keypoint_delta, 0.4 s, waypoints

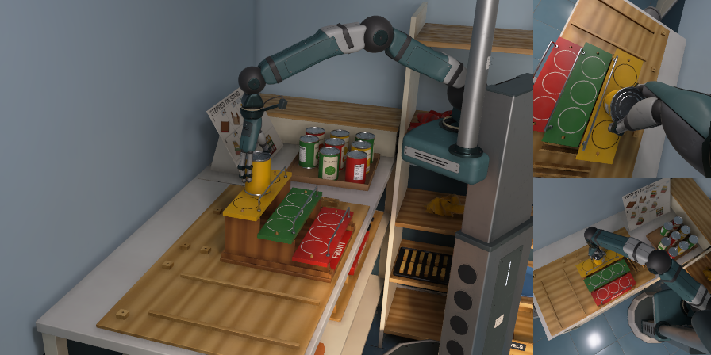R -1 708 1714, 40 80 45, -53 60 -60, 84, tips 17 33 127, 24 129 111, 4 133 117. Base. Camera 969, 0 41 91, 100 -1 0

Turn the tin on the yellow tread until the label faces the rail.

R498502500494509489509491508t503527492i499491506m500500500 B500500500
